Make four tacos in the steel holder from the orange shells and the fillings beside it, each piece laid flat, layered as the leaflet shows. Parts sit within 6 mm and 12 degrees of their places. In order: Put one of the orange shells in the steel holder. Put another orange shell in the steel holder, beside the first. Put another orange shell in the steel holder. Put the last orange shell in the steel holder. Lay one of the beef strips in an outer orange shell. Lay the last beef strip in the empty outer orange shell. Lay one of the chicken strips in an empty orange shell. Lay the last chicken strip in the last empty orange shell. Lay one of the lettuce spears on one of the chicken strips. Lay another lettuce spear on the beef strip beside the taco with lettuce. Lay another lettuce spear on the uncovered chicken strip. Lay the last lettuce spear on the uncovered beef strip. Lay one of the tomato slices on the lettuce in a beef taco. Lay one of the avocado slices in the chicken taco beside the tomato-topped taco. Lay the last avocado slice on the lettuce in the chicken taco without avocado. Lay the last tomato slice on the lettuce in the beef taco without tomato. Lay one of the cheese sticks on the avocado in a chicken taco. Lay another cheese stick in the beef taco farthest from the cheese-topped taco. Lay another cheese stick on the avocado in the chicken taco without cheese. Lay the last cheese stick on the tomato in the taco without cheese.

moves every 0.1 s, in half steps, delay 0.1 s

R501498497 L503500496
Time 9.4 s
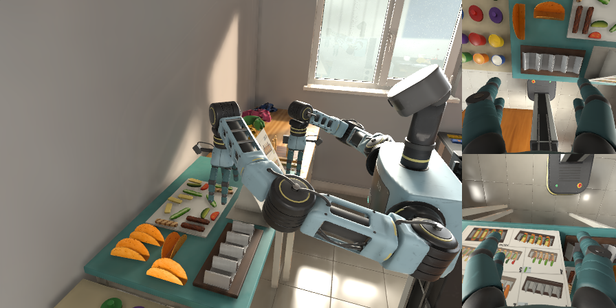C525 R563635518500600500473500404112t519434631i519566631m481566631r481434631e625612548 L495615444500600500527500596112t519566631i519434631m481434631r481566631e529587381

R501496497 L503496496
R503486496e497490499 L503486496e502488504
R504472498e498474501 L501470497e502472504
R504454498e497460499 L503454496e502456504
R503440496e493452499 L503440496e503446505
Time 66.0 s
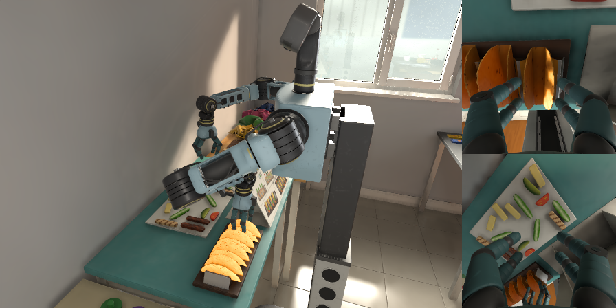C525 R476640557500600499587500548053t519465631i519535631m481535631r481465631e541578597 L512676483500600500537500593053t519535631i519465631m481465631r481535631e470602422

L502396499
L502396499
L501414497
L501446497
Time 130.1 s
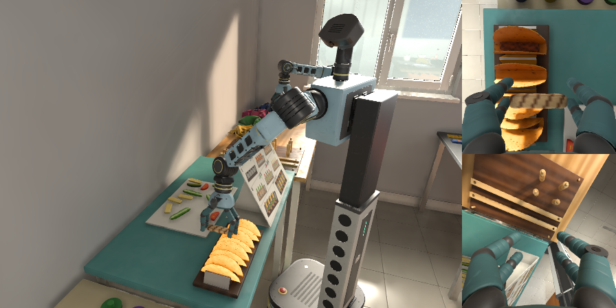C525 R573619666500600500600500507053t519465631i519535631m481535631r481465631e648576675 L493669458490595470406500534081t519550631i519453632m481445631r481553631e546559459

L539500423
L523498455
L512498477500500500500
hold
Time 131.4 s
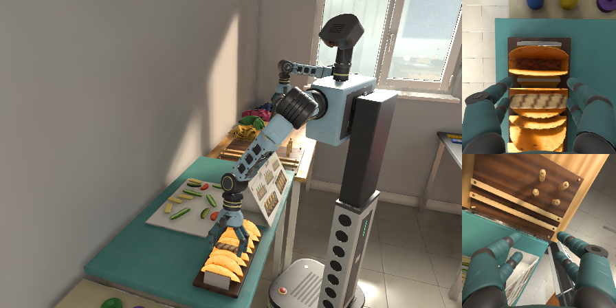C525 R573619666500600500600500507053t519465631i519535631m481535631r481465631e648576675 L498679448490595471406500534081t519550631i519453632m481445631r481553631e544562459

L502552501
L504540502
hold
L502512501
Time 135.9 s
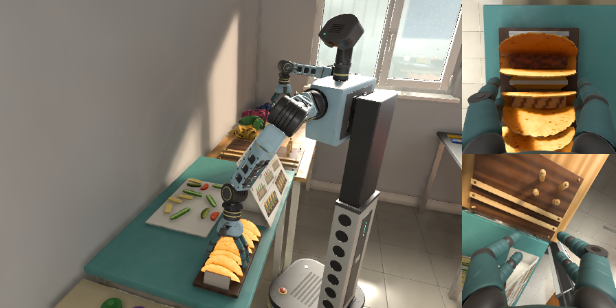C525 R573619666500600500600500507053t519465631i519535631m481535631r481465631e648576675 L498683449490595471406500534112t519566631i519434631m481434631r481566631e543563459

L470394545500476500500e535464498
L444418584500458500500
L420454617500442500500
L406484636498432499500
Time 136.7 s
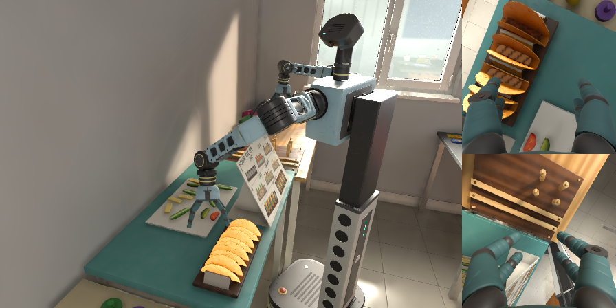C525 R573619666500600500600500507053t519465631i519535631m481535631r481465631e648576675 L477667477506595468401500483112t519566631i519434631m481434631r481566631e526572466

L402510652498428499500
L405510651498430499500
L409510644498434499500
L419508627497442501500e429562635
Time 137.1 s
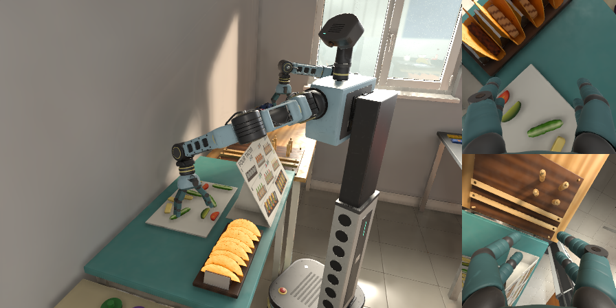C525 R573619666500600500600500507053t519465631i519535631m481535631r481465631e649576675 L462669501519594472415501447112t519566631i519434631m481434631r481566631e509585484

L439506597499454502500e448542615
L460502565498470504500
L480498535
L493498514499494502500
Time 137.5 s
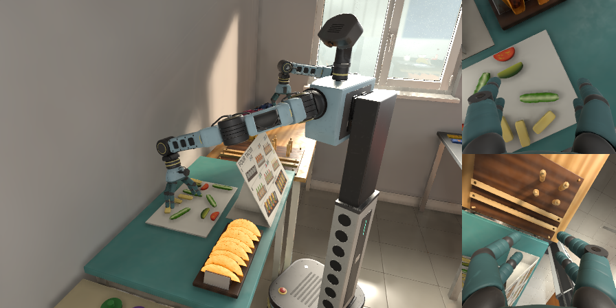C525 R573619667500600500600500507053t519465631i519535631m481535631r481465631e649576675 L452671516526594477431501428112t519566631i519434631m481434631r481566631e503591499

hold
hold
hold
hold
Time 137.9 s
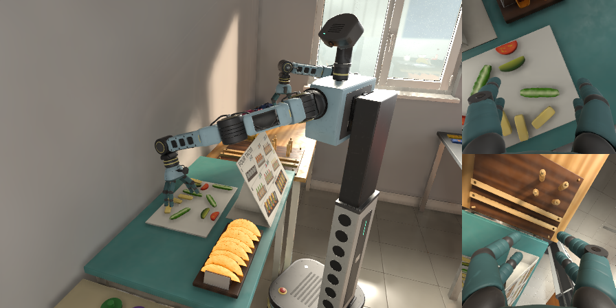C525 R573619666500600500600500507053t519465631i519535631m481535631r481465631e649576675 L451671517526594477432501427112t519566631i519434631m481434631r481566631e502591500

L503510499
L501526498
L501552498499498502500
L501572498
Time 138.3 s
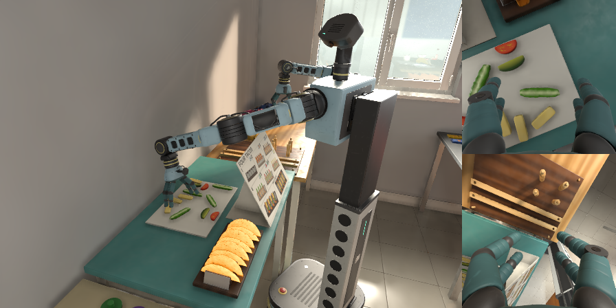C525 R573619666500600500600500507053t519465631i519535631m481535631r481465631e649576675 L451673517526594477432501427112t519566631i519434631m481434631r481566631e502593502

L500578500
L502574501
L503560499
L504544500
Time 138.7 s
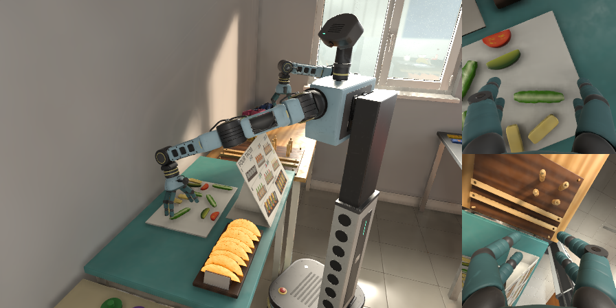C525 R573619667500600500600500507053t519465631i519535631m481535631r481465631e649576675 L451685517526594477433500426112t519566631i519434631m481434631r481566631e502600509

L503526499
hold
hold
hold
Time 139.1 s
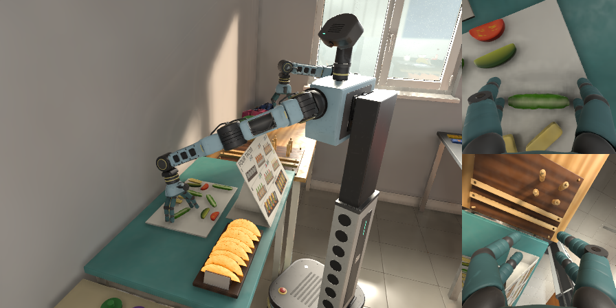C525 R573619666500600500600500507053t519465631i519535631m481535631r481465631e649576675 L451689517526594477433500426112t519566631i519434631m481434631r481566631e503602512

hold
Lt500495500i500505500m500505500r500495500
hold
Lm500505500r500495500
Lt500497499i500503499m500505500r500495500
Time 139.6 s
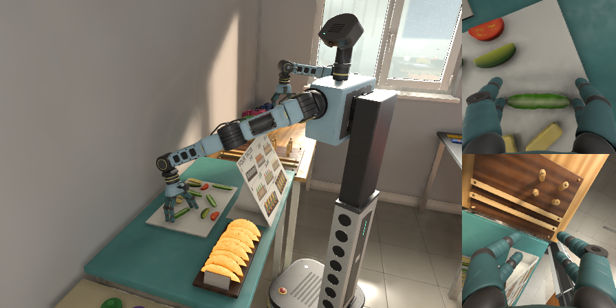C525 R573619667500600500600500507053t519465631i519535631m481535631r481465631e649576675 L451689517525594477433500426106t519561631i519439632m481437631r481562631e503602512

Lt500499500i500502500m500505501r500496501
Lt500498501i500503501m500506502r500495502
Lt500497501i500503501m500506502r500495502
Lr500495501
Li500502500m500505501
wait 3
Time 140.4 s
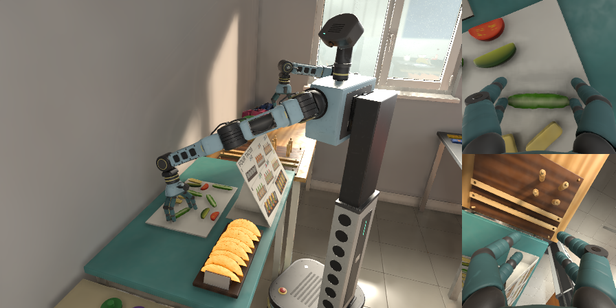C525 R573619667500600500600500507053t519465631i519535631m481535631r481465631e649576675 L451689517525594477433500426097t519557632i519443632m481440631r481560631e503602512

L504486500
L505468498
L507434495500502500500
L514402487501506498500
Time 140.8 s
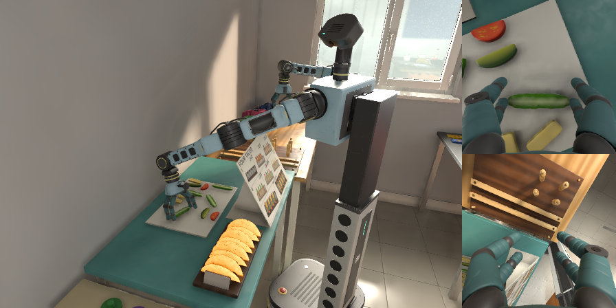C525 R573619667500600500600500507053t519465631i519535631m481535631r481465631e649576675 L451686517525594476432500426097t519557632i519444632m481440631r481559631e502599508

L534386468501518498500
L557386446501532498500
L583414421500548500500
L599444402500560500500
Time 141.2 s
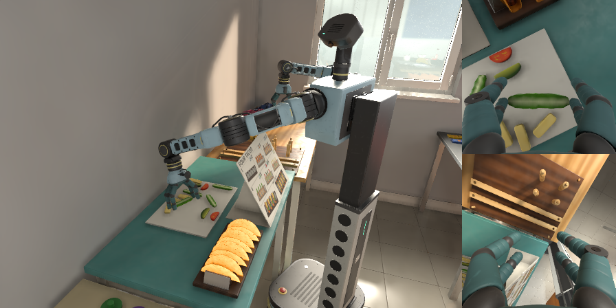C525 R573619666500600500600500507053t519465631i519535631m481535631r481465631e649576675 L457669511521594474423499436097t519557632i519444632m481440631r481559631e506587489

L614474392501568498500
L619492386500570496500
L622502385500572496500
L624504384499574497500e607426418
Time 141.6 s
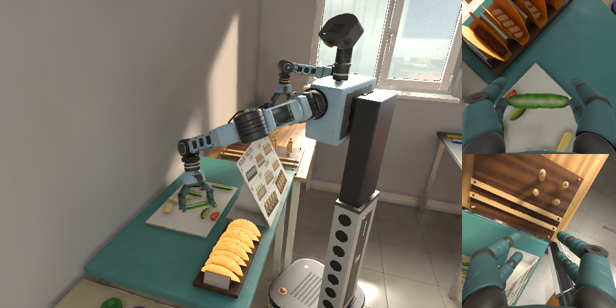C525 R573619666500600500600500507053t519465631i519535631m481535631r481465631e648576675 L473667493510594468405499469097t519557632i519443632m481440631r481559631e520576471

L624506384499576497500e615422428
L625506386501576498500e616420445
L621506391501572498500e609420463
L611504402501566498500e599424477
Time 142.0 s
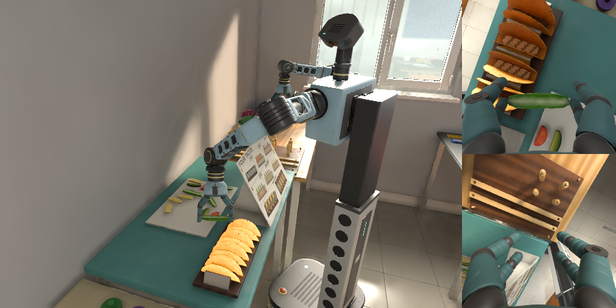C525 R573619666500600500600500507053t519465631i519535631m481535631r481465631e648576675 L492668475496594466400499509097t519557632i519443632m481440631r481559631e538564461

L586502423501552498500e578442488
L563502447501538498500
L537500467
L519500485
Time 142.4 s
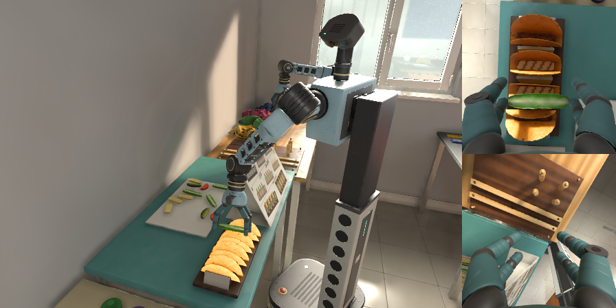C525 R573619666500600500600500507053t519465631i519535631m481535631r481465631e648576675 L503669465489594468406500533097t519557632i519443632m481440631r481559631e548556459

hold
hold
hold
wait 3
L503502499
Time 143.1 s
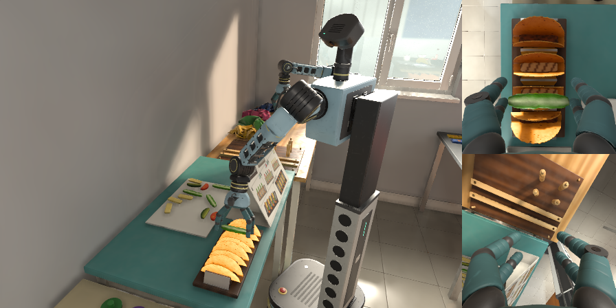C525 R573619666500600500600500507053t519465631i519535631m481535631r481465631e648576675 L504669464489594468406500534097t519557632i519443632m481440631r481559631e549555459

L503518499
L503536499
L504558502
L502570501
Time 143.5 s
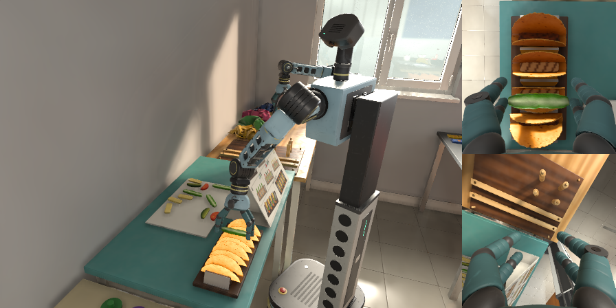C525 R573619667500600500600500507053t519465631i519535631m481535631r481465631e648576675 L504673464489594468406500534097t519557632i519443632m481440631r481559631e546558459

L502568501
L502554501
L504534502
L504516500
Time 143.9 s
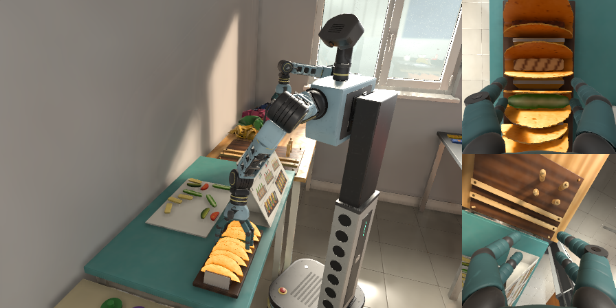C525 R573619666500600500600500507053t519465631i519535631m481535631r481465631e648576675 L503683464489594468406500534097t519557632i519443632m481440631r481559631e540564460

hold
hold
hold
hold
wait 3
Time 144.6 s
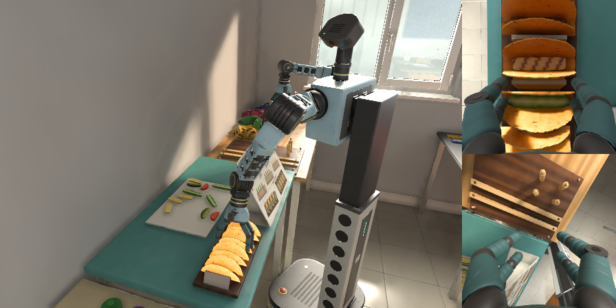C525 R573619666500600500600500507053t519465631i519535631m481535631r481465631e648576675 L504683464489594468406500534098t519557632i519443632m481440631r481560631e539564460

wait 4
Lt500502500i500498500m500502501r500498501
Lt500506500i500494500m500498501r500502501
Lt500508499i500492499m500494500r500506500
Lt500507499i500493499m500494500r500506500
hold
Lt500501500
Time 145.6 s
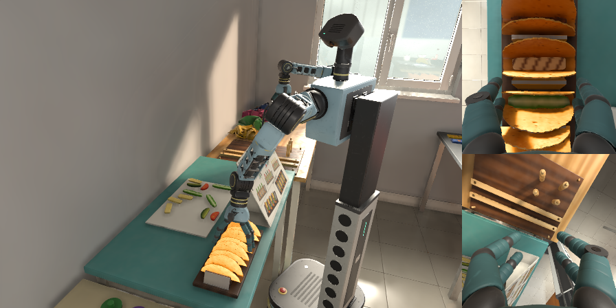C525 R573619666500600500600500507053t519465631i519535631m481535631r481465631e648576675 L504683464489594468406500534112t519566631i519435631m481434631r481566631e539564460

L502488501
L502472501
L502438501
L501408503500498500500e559446494
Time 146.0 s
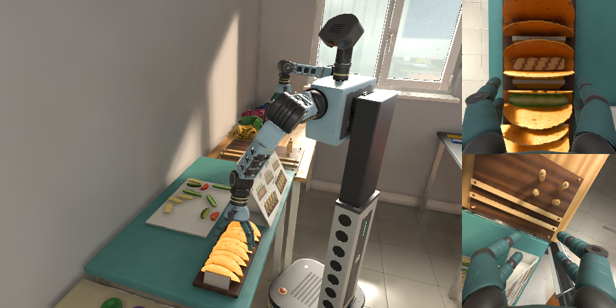C525 R573619666500600500600500507053t519465631i519535631m481535631r481465631e648576675 L503680464489594468406500534112t519566631i519434631m481433631r481566631e541562460

L490402520500480500500
L472416542500458500500
L456448565500436500500
L444476579500422500500
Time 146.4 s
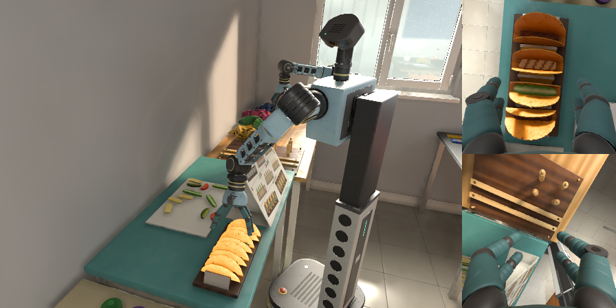C525 R574619667500600500600500507053t519465631i519535631m481535631r481465631e648576675 L500667469494594467402500518112t519566631i519434631m481434631r481566631e546558459

L439494585498416499500
L438502587500414500500
L438504590500414500500
L440504591500416500500
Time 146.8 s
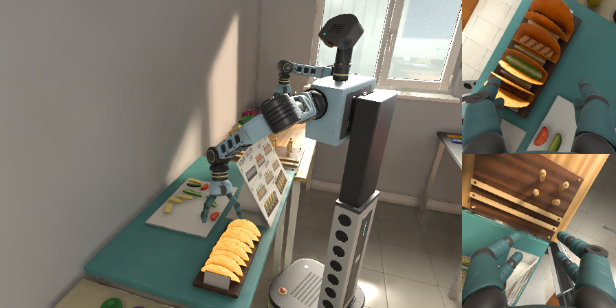C525 R573619666500600500600500507053t519465631i519535631m481535631r481465631e648576675 L491666482509594467404500472112t519566631i519434631m481434631r481566631e533567463

L446504593500416500500
L449506595500416500500
L456506599500416500500
L466506602500416500500
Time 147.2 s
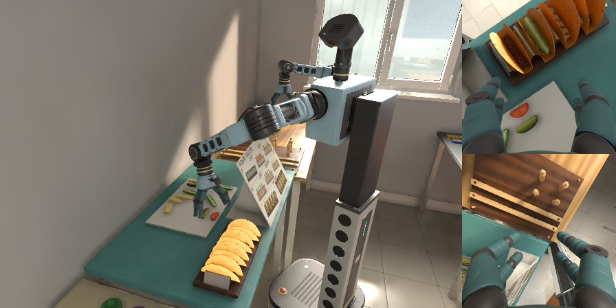C525 R573619666500600500600500507053t519465631i519535631m481535631r481465631e648576675 L482668497523594475426500433112t519566631i519434631m481434631r481566631e521576470

L478506605500414500500
L488504611501414503500
L501504613501414503500
L510504617501416503500
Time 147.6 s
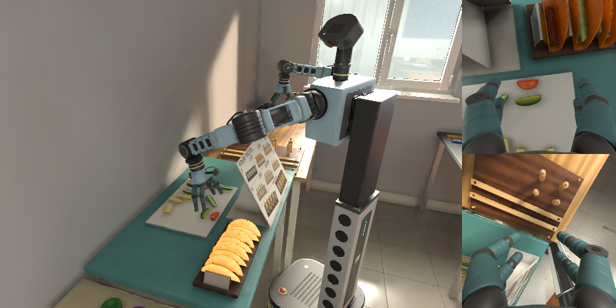C525 R573619666500600500600500507053t519465631i519535631m481535631r481465631e649576675 L479669514532594487464500407112t519566631i519434631m481434631r481566631e514581477

L516506618500416500500
L520506620500416500500
L519506613502418501500
L518504606502424501500
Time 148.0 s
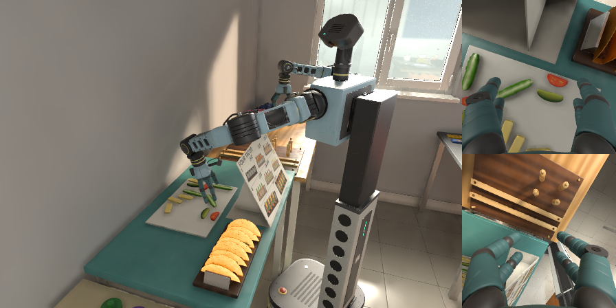C525 R573619667500600500600500507053t519465631i519535631m481535631r481465631e649576675 L481670533534594502508499400112t519566631i519434631m481434631r481566631e511584482

L515504584503438499500
L513502563503454499500
L508502538502472501500e493498510
hold
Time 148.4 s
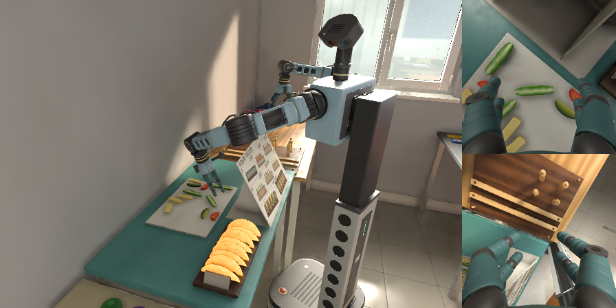C525 R573619667500600500600500507053t519465631i519535631m481535631r481465631e649576675 L483671544532594512537499407112t519566631i519434631m481434631r481566631e509586484

L504498506
hold
hold
hold
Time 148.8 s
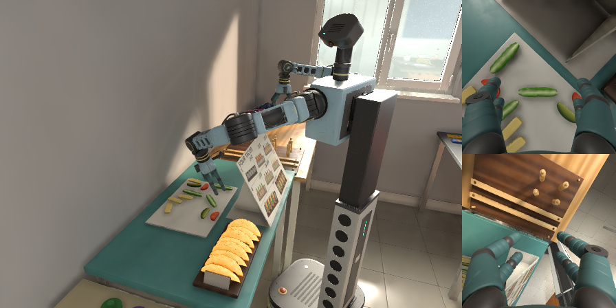C525 R573619666500600500600500507053t519465631i519535631m481535631r481465631e649576675 L483670545532594513539500408112t519566631i519434631m481434631r481566631e509585484

L502512501
L502528501
L502552501
L501572503
L501578503
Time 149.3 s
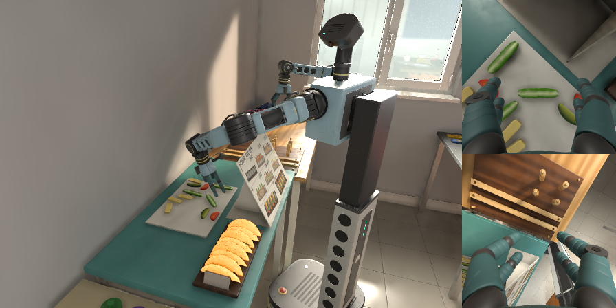C525 R573619666500600500600500507053t519465631i519535631m481535631r481465631e649576675 L483675546532594513539500408112t519566631i519434631m481434631r481566631e508587487

L502576501
L503560499
L503546499
L503526499
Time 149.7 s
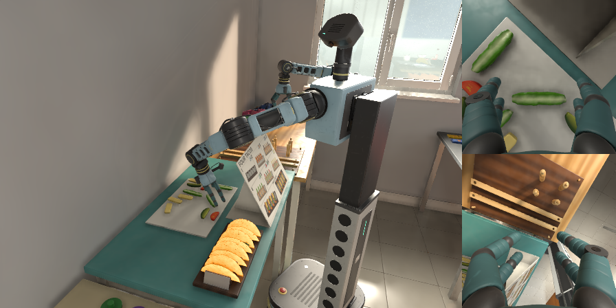C525 R573619667500600500600500507053t519465631i519535631m481535631r481465631e649576675 L483687546532594513539500408112t519566631i519434631m481434631r481566631e506592491

hold
hold
hold
Lt500495500i500505500m500506500r500495500
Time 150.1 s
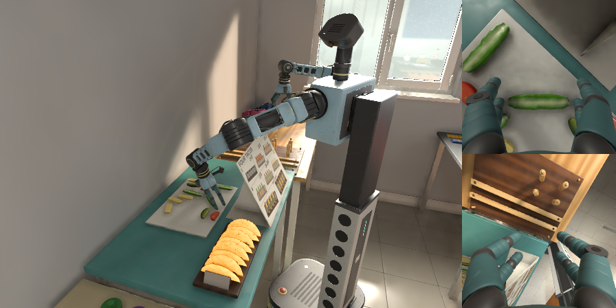C525 R573619667500600500600500507053t519465631i519535631m481535631r481465631e649576675 L483689546531594513539500408112t519566631i519434631m481434631r481566631e506592491

hold
Li500505500m500505500r500495500
Lt500497500i500504500m500505500r500495500
Li500504501m500505501r500496501
Li500503501r500496502
Lt500498500i500503500m500505501r500496501
Li500502500m500504501
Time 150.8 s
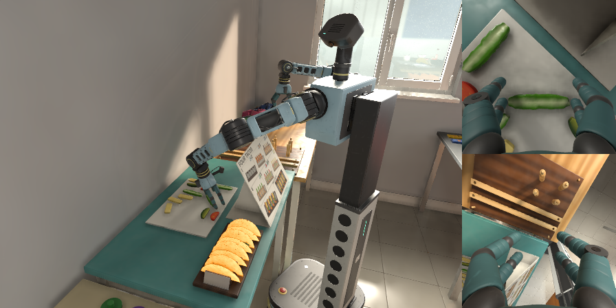C525 R573619667500600500600500507053t519465631i519535631m481535631r481465631e649576675 L483689546531594513539500408097t519557632i519444632m481440631r481561631e506592491

Lm500504501r500496501
Lt500501499i500498499m500501500r500498500
Lm500502500r500497500
Lt500501500
hold
Li500499500m500503501r500496500
hold
L503498499t500495500i500504500r500497501
L503486499t500498501i500505501m500506502r500494502
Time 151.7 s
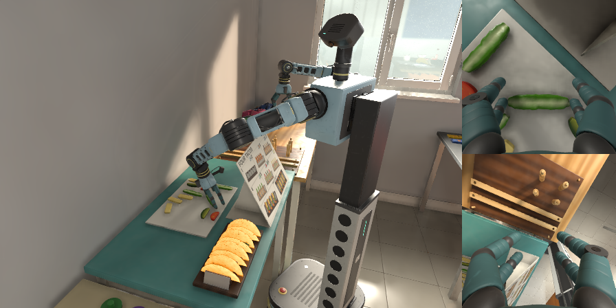C525 R573619667500600500600500507053t519465631i519535631m481535631r481465631e649576675 L483689546531594513539500408099t519557631i519442631m481440631r481559630e506592491

L501466498t500499500r500495502
L498432495500498500500
L494402486500496500500m500505501
L483388462500490500500
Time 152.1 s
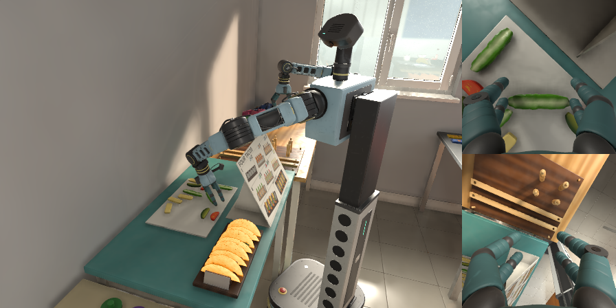C525 R573619667500600500600500507053t519465631i519535631m481535631r481465631e649576675 L483681545531594513540500408094t519556631i519446632m481441631r481559631e507589488

L472390436500484500500
L458416407501478498500
L447444388501472498500
L441474373499468497500
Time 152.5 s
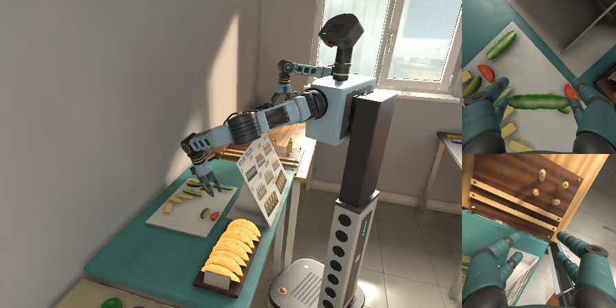C525 R573619666500600500600500507053t519465631i519535631m481535631r481465631e649576675 L477667534529594517549501413094t519556631i519446632m481441631r481559631e513582479

L440490366498466499500
L455500360498462499500
L476504358499458502500
L519506366499454502500e550466449
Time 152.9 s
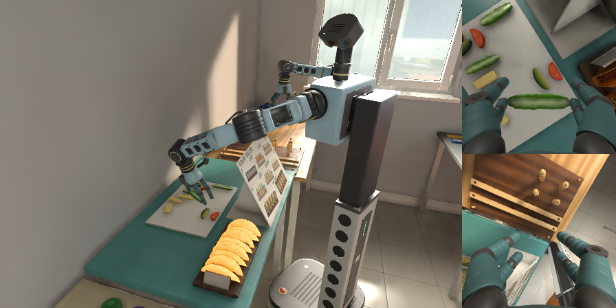C525 R573619666500600500600500507053t519465631i519535631m481535631r481465631e649576675 L469666513527594523565500424094t519556631i519446632m481441631r481559631e517579474

L561506381499454502500e572458438
L601504408500456500500
L627504432500460500500
L643504449500462500500
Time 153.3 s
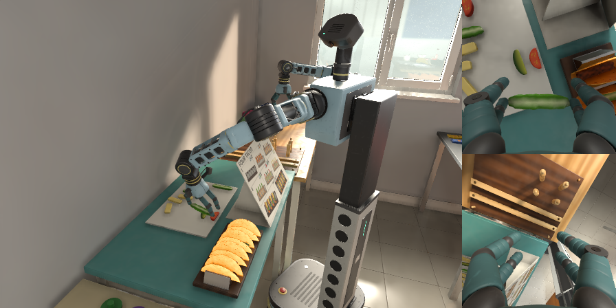C525 R573619666500600500600500507053t519465631i519535631m481535631r481465631e649576675 L480668496520594528581500442094t519556631i519446632m481441631r481559631e529571464

L647504458500464500500
L644504464501466498500e599440469
L636502466501468498500e594448478
L613502472501474498500
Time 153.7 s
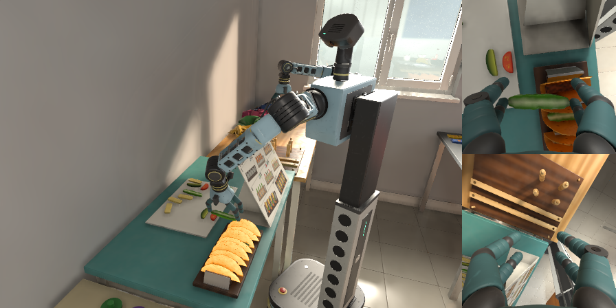C525 R573619666500600500600500507053t519465631i519535631m481535631r481465631e648576675 L501669490513594531591501458094t519556631i519446632m481441631r481559631e545561459

L584500480501482498500
L550500490501490498500e525480499
L525500495e505486503
Le499494502
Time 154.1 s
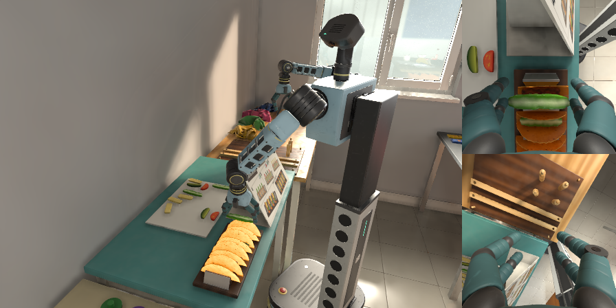C525 R573619666500600500600500507053t519465631i519535631m481535631r481465631e648576675 L512669488511594532594501466094t519556631i519446632m481441631r481559631e551557458

hold
hold
L503498499
hold
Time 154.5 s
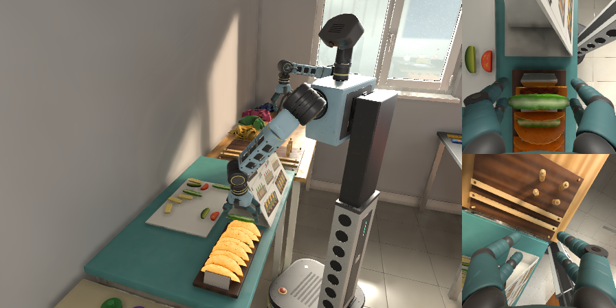C525 R573619666500600500600500507053t519465631i519535631m481535631r481465631e648576675 L512669488512594532594500466094t519556631i519446632m481441631r481559631e551557458

hold
L503516499
L501536498
L501560498
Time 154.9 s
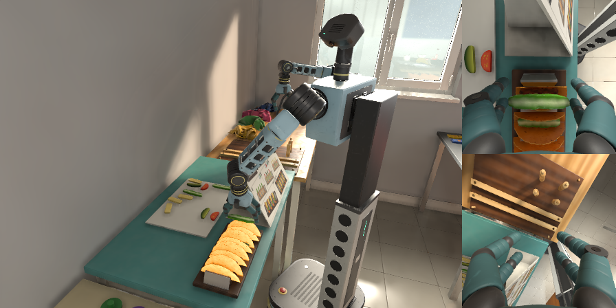C525 R573619667500600500600500507053t519465631i519535631m481535631r481465631e648576675 L512671488512594532594500466094t519556631i519446632m481441631r481559631e550558458

L503572499
L503568499e449534508
L503554499
L504532497
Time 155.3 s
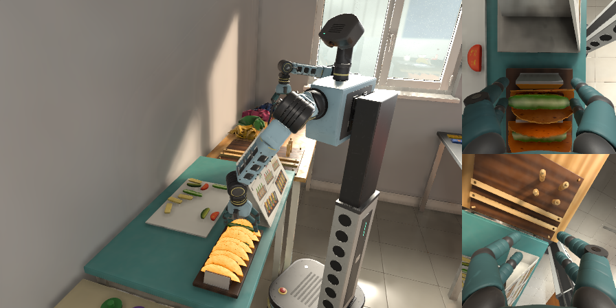C525 R573619666500600500600500507053t519465631i519535631m481535631r481465631e648576675 L512681488512594533594500466094t519556631i519446632m481441631r481559631e543564459

L503516499
hold
hold
hold
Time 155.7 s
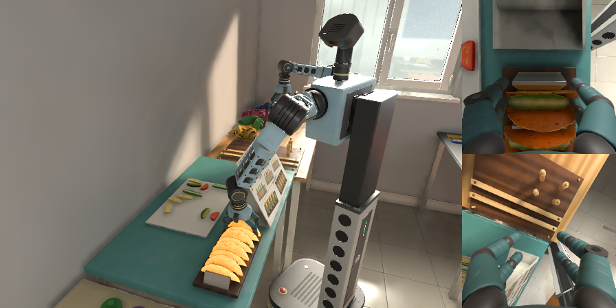C525 R573619666500600500600500507053t519465631i519535631m481535631r481465631e648576675 L512683487512594532594500466094t519556631i519446632m481441631r481559631e541565459

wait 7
Lt500501500i500499500m500504501r500496501
Lt500505500i500494500m500500501r500500501
Lt500508500i500489500m500495501r500505501
Lt500508500i500489499m500494500r500506500
Lm500495500
